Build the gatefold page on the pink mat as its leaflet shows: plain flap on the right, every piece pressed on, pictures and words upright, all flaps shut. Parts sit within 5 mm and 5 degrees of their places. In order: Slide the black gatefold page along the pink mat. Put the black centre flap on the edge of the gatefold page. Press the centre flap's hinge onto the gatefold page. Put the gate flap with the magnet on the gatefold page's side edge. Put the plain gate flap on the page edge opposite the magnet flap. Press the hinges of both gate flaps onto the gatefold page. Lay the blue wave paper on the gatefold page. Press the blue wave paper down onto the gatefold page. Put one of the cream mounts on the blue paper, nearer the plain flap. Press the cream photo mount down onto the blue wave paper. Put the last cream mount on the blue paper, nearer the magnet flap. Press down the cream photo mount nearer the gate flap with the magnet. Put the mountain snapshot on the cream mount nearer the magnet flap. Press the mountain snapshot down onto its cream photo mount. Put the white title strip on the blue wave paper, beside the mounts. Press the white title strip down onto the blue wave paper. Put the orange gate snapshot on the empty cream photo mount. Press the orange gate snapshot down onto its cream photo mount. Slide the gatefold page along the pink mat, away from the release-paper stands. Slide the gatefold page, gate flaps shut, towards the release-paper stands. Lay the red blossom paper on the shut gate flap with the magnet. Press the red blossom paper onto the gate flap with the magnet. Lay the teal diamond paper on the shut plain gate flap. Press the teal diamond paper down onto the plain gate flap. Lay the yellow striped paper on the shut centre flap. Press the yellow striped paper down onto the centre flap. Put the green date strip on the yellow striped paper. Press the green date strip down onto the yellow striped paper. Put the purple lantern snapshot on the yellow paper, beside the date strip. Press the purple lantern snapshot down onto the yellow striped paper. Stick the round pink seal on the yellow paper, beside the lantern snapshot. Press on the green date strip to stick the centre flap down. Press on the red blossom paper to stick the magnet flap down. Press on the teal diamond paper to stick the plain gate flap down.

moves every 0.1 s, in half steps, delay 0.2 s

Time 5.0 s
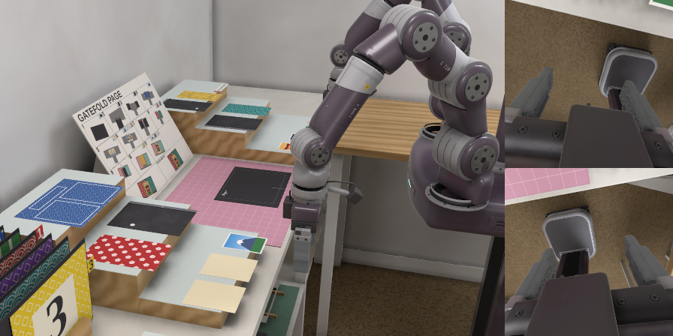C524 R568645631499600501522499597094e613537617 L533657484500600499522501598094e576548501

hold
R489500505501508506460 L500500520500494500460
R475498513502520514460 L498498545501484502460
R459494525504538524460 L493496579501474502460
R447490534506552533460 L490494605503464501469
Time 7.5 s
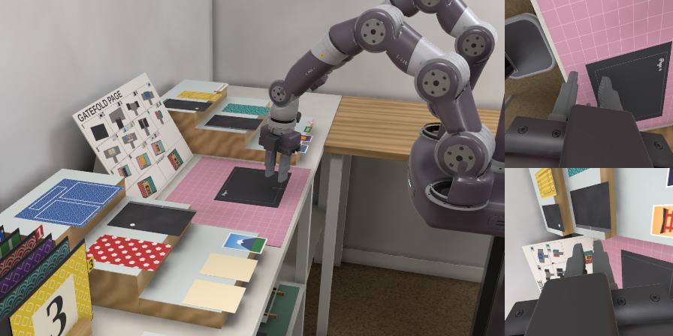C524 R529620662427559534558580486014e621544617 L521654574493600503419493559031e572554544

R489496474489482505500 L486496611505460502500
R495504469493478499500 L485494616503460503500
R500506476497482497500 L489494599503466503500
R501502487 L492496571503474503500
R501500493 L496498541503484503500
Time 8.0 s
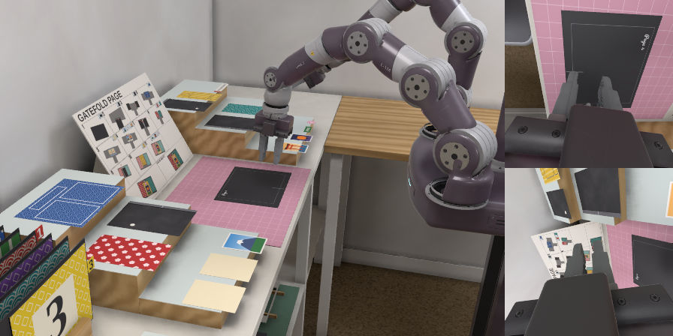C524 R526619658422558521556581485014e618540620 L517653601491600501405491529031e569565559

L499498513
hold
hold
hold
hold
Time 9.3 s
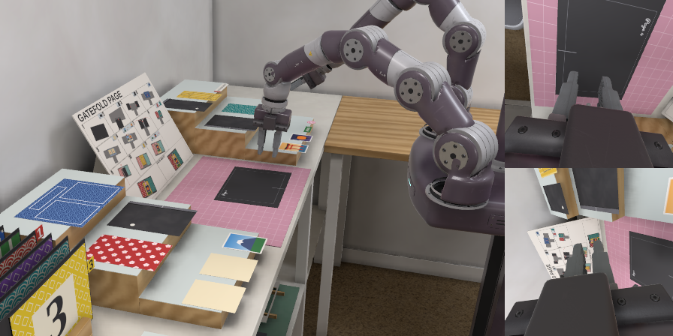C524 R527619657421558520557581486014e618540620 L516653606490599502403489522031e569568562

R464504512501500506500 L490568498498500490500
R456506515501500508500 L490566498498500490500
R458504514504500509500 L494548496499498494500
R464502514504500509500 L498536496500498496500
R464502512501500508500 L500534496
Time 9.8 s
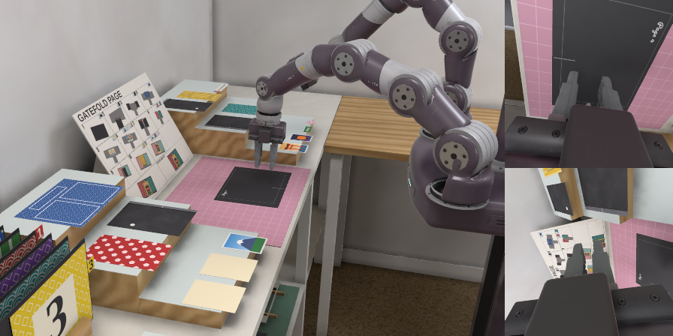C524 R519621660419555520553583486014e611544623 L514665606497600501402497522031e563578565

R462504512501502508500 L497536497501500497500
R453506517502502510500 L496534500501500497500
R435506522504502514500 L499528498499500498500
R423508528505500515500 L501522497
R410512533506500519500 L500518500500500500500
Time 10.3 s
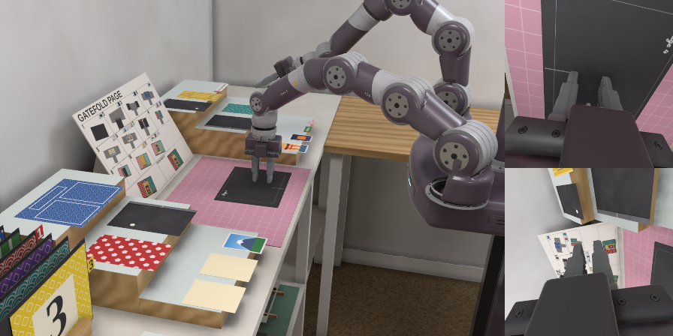C524 R507623664415548522547588487014e601550628 L513675606500600500402500521031e560586566

R399512538507502521500 L502512499
R408512534506502519500 L502506486
R432508524505502515500 L503504468500502500500
R464502512502502510500 L505504452
R486496502 L506504445499502498500
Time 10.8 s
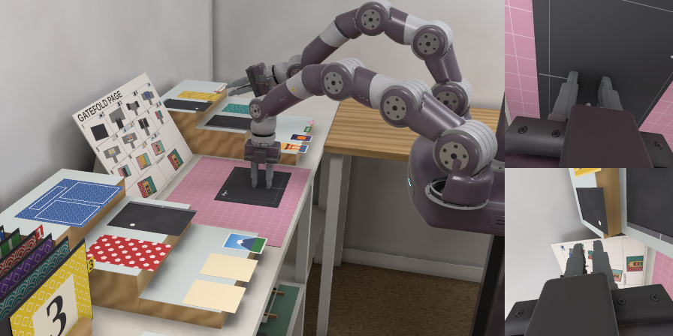C524 R483627673409534524533594491014e585566635 L513678605499600500402499521031e560585565

L506504445499502498500
R501496497501500502500 L504504446
L504504459
L503504477
L504496489
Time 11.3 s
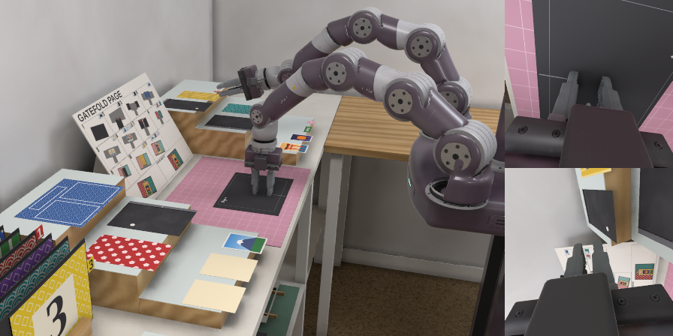C524 R480627674408531525530595491014e584568635 L513678593499600501403499523031e559579560

L504482494
L488466497501500508500
R503496497 L464454503506500524500
L439444505509500540500
L420432507511498550500
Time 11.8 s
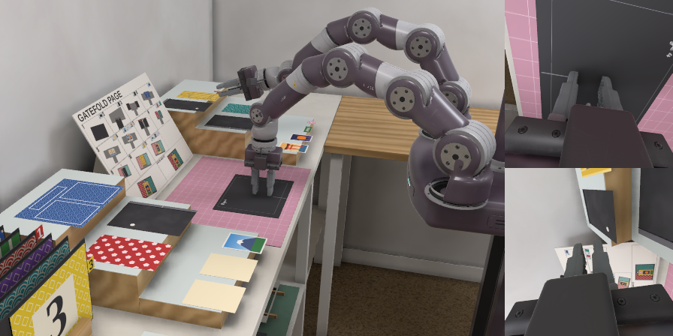C524 R480627674408531525530595491014e584568635 L512674592496600501403495523031e561574558

L418430508512498552500
L431438506511498545500
L456458504507500530500
hold
L496494500501500506500
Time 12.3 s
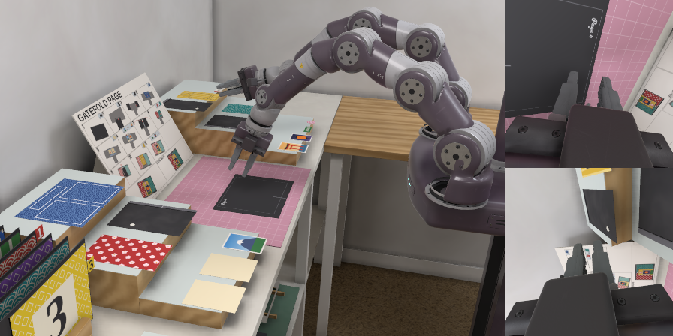C524 R480627674408531525530595491014e584568635 L493658594458590510412457520031e565567555

hold
hold
R501500497501500502522
R495516504504498509500
R487536510506498519500
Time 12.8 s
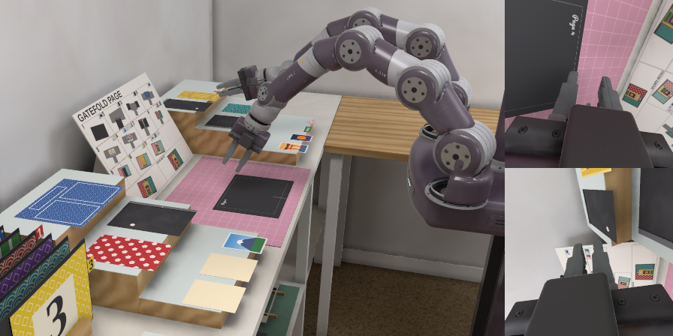C524 R480627674408531525530595491014e584568635 L492657594454588510414453520031e565566555

R474554520508498529500
R463558525508498534500
R461546520506498524500
R462520512503500512500
R474500505
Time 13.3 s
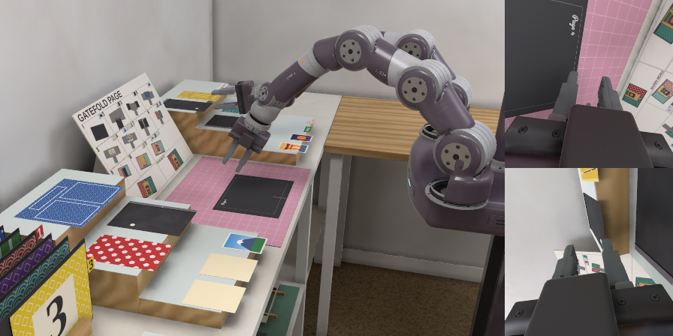C524 R473639679404511524511599497036e576589641 L492657594454588510414453520031e565566555

R486496502
hold
hold
hold
R501496497
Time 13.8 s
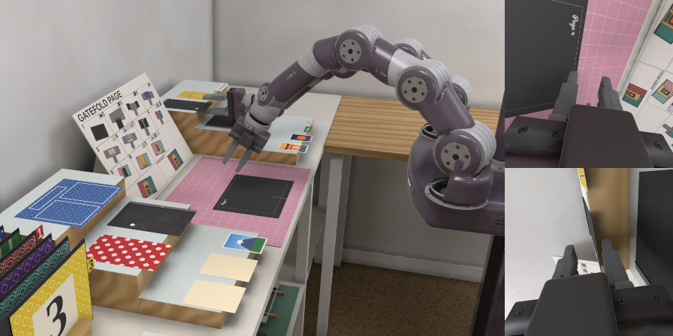C524 R468640681403508524508600498036e574594641 L492657594454588510414453520031e565566555

hold
hold
hold
R501496497
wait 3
R503496497500500500464 L504498498502500499470
hold
L501498497500500500500
hold
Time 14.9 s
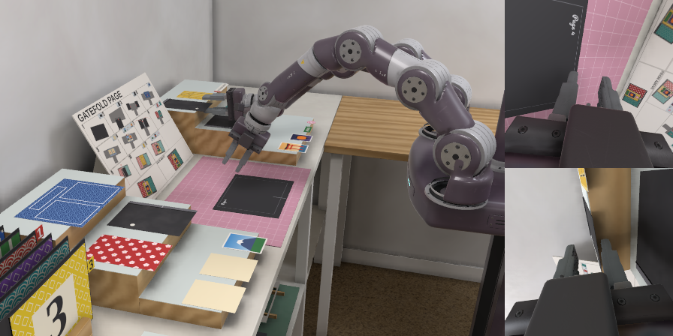C524 R468640680403508524508600498003e574594641 L492657594454588511414453519007e565566555

R503496497
R503488497
R510480493
R520472485
R535470471
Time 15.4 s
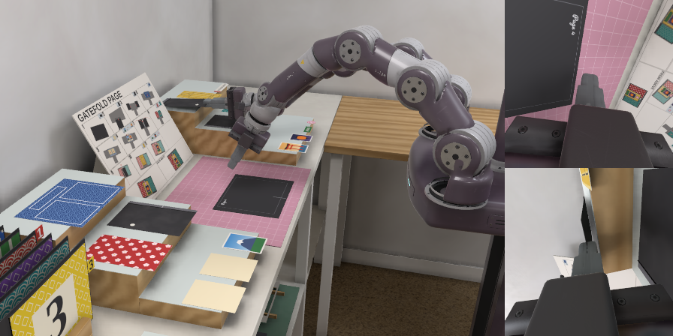C524 R468638680403508524508600498000e574592641 L492657594454588510414453520000e565566555

R553476452
R570484436
R584494423
R592500416502498499500
R595502412
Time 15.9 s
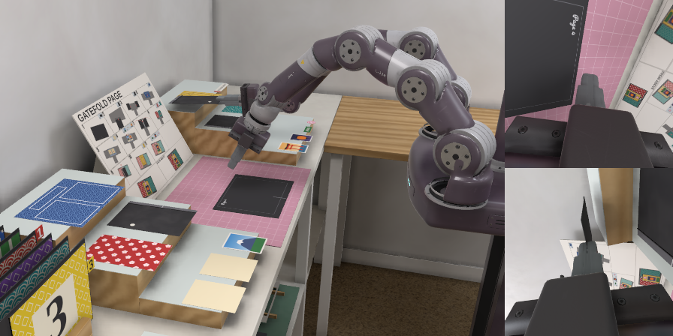C524 R483634668403508524508600498000e582577634 L492657594454588510414453520000e565566555

R595504412
R594508411
R589516415
R585528419
R579544421
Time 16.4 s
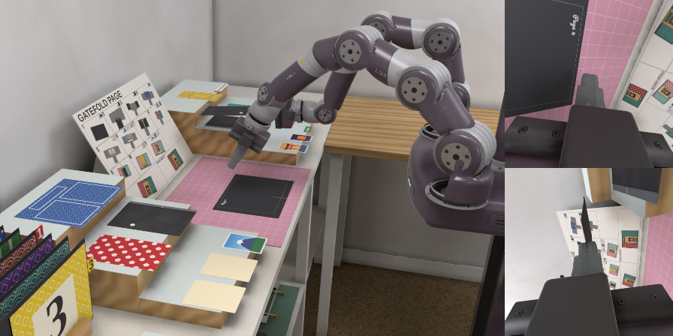C524 R508636645403509524508600498000e591568623 L492657594454588510414453520000e565567555

R572562425
R566574427
R564582428
R556578423
R545570414502498499500
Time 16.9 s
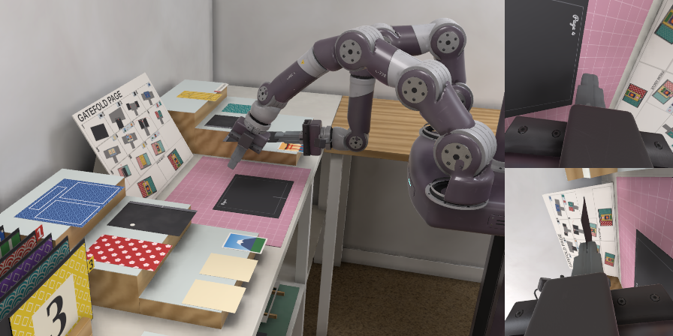C524 R526652626403509524508600498000e588579612 L492657594454588510414453520000e565567555

R526554405
R509542396
R494530393500498500500
R488518403
R488514422
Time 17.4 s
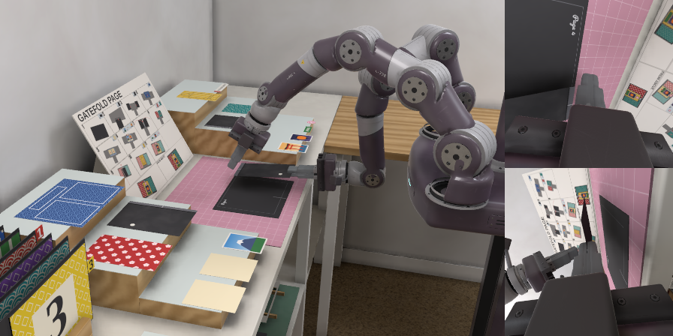C524 R531666601403508523508600498000e588593587 L492657594454588510414453520000e565567555

R492508447
R495504469500498500500
hold
R501498497
hold
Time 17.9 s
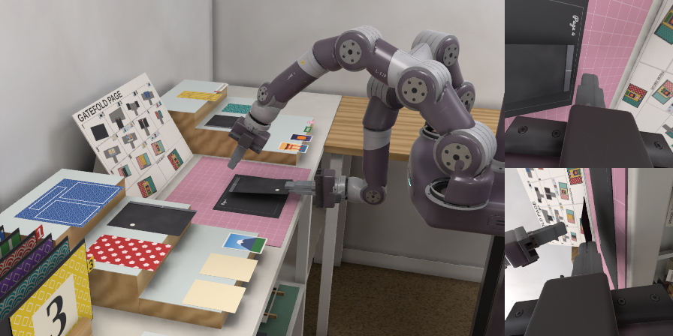C524 R529669588403508522508600498000e590596577 L492657594454588511414453520000e565567555

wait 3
R501500502 L503498501
hold
hold
R503498501
hold
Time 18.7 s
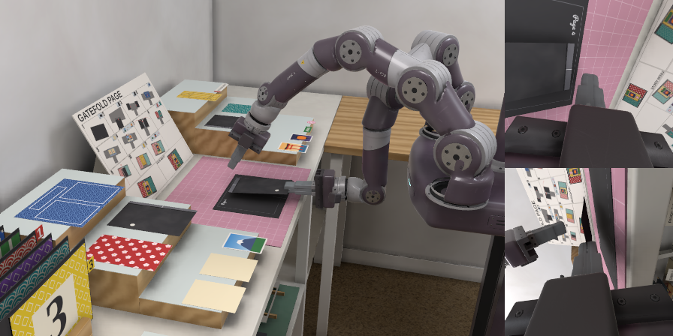C524 R529669589403509522508600498000e590596578 L492657594454588511414453520000e565567555

B499500500
B491501500
B477502499
B461503497
B449503497
B444503497
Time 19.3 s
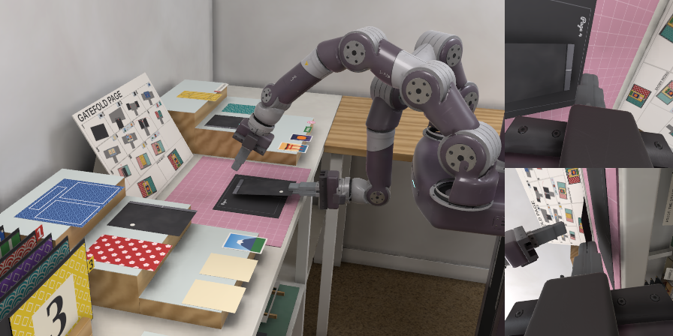C524 R536670587403509522509600498000e599596575 L499658592455589511414454520000e574566552

L504498500 B445504497
B452504497
B464503498
B481501499
hold
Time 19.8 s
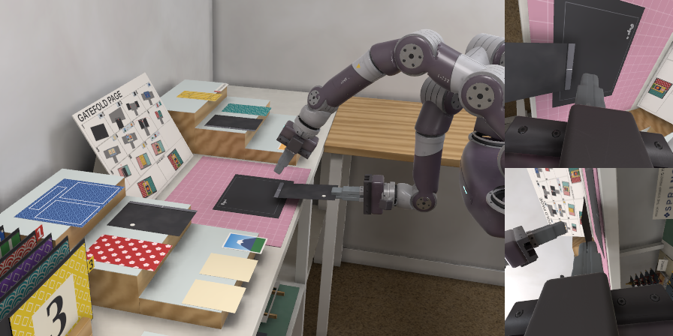C524 R563668580403508523508600498000e623596568 L526656586454588511414453521000e598567546

hold
hold
hold
hold
hold
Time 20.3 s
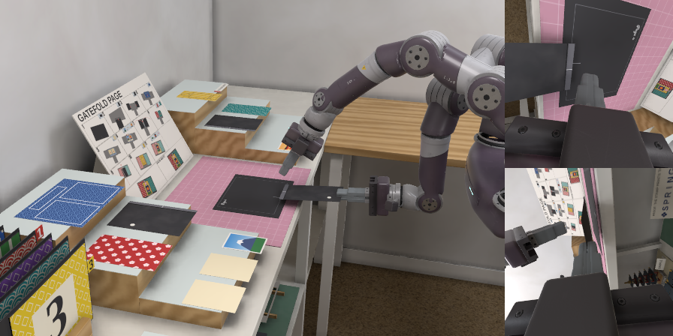C524 R563669580403509523509600498000e624596568 L526657586455588511414453521000e599567545

hold
hold
hold
hold
R504504498 L503508501
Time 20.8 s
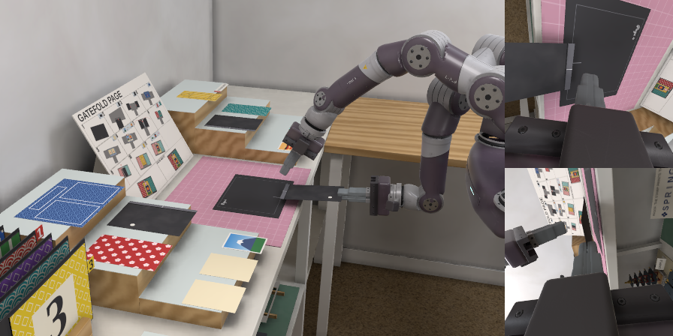C524 R563669580403509523508600498000e624596568 L527657586454588511414453521000e599567545

R503512497 L502522504
R501516497 L499540507
R501514497 L498550510
R502510499 L500546509
L501530506
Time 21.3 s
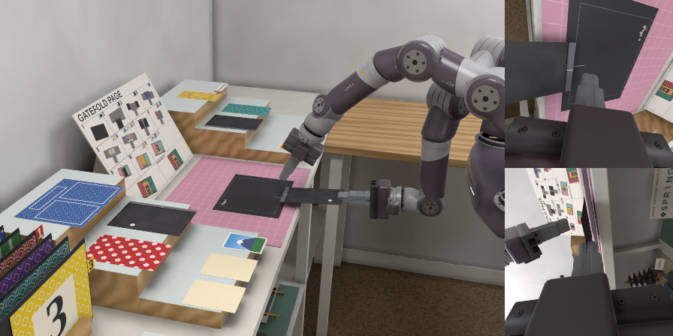C524 R564672579403508524508600498000e624599567 L526665587455588511414453521000e597572548

L502512504
L503502501
hold
R502498499
hold
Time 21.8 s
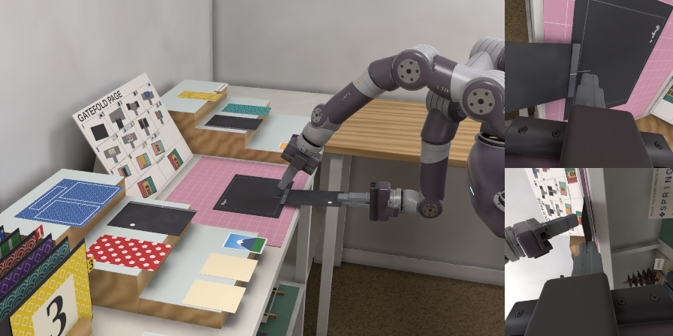C524 R564673579403509523508600498000e624599567 L526669588454588511414453521000e596575549

R502498499500502500500 L502504499
R500498500 L502508499
R500502500 L503512501
R500504500 L503516501
R502504499 L503518501
R502502499 L503518501
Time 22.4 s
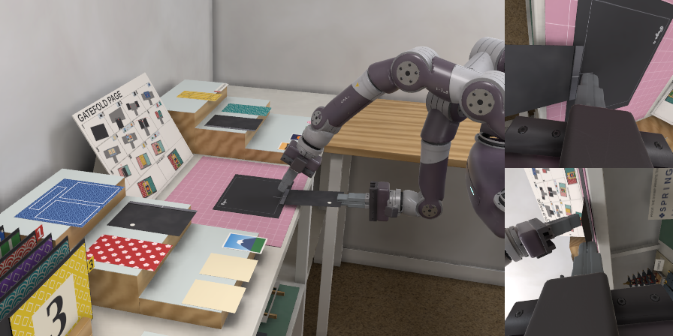C524 R563673579403509524508600498000e624600567 L526672588455588511414453521000e596577549

L503518503
L503518503
L501514502
L501510502
hold
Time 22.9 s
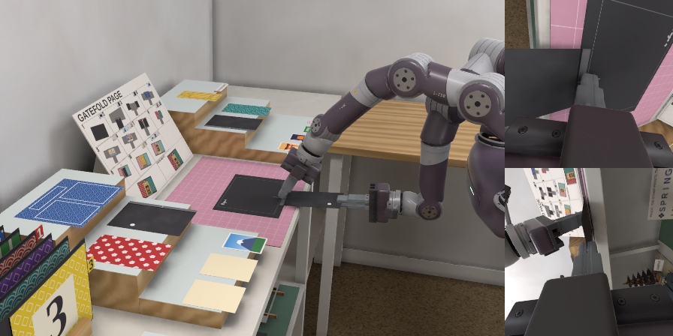C524 R563674579403509524509600498000e624600567 L526676589455588511414453521000e595580550

hold
hold
R502498499500500500530 L503506501
hold
hold
hold
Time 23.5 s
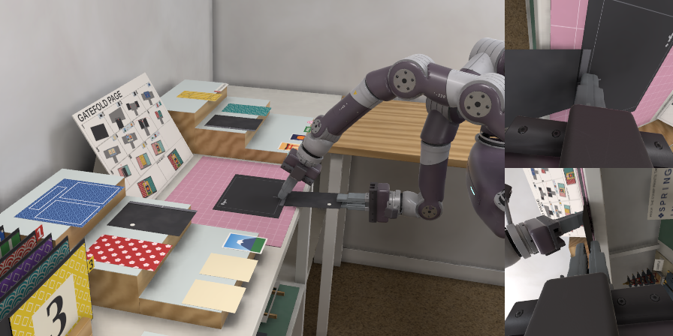C524 R563674579403509524509600498030e624600567 L526677589454588511414453521000e595581550

R503502501
R503506501 L502506499
R508510508
R513514520
R521512539
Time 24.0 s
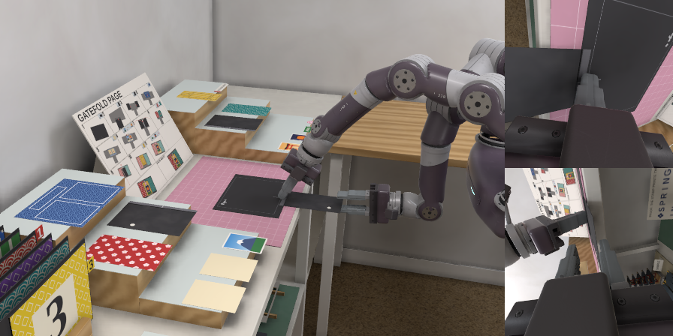C524 R564675579403509524509600498030e624602567 L526677589454588511414453521000e595581550

R528506560
R530494574 L503500501
R523480582499500498500 L503490501
R512460587498500495500 L504472498500504500500
R500440590497500493500 L507452495500512500500
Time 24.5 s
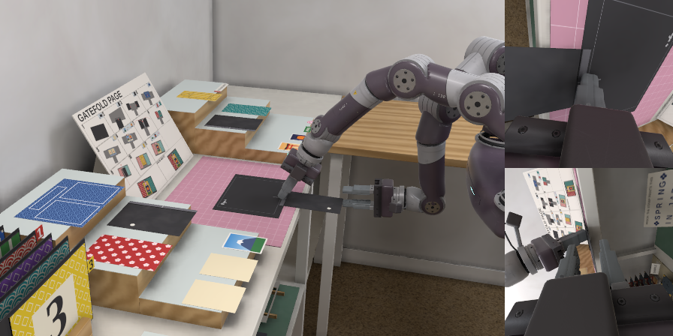C524 R570675595403510524510599498030e621601579 L526676589455588511414453521000e595580550

R490426592499500492500 L509442490499524498500
R484422592498500490500 L512446482498538496500
R473428593498500490500 L497454469501538502500
R458438588497500488500 L470460452507524512500
R439450586497502488500 L440466434512506523500
